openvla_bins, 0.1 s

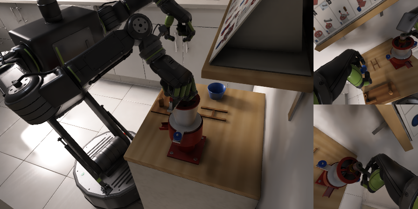R 64 -11 613, 8 83 56, 87 22 -45, 4, tips 18 33 107, 18 59 109, 6 45 62, -10 43 56, -22 42 51. L 78 -221 762, 4 84 55, -93 -18 33, 15, tips 17 -26 107, 17 -68 108, 6 -44 74, -10 -40 66, -21 -39 59. Base. Camera 686, -10 -73 -68

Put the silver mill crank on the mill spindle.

128 128 128 128 128 128 0 128 128 128 128 128 128 128 128 128 128 128 128 128 128 128 128 128 128 128 128 128 41 128 128 128 128 128 128 128 128 128 128 128 128 128 128 128 128 128 128
